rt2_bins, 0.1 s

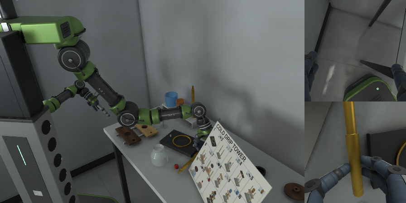R 192 -765 767, 10 17 -98, 51 84 20, 15, tips 0 -15 143, 12 16 146, -12 16 146. L 524 -57 767, 28 -29 -91, -59 -80 7, 126, tips 0 75 145, 12 -74 147, -12 -74 147. Base. Camera -922 -839 1690, 84 24 -48, 22 -97 -10

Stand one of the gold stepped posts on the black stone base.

0 134 127 133 128 130 118 255 128 128 128 128 128 128 128 128 128 128 128 128 128 128 128 0 128 128 128 128 128 128 128 128 128 128 128 128
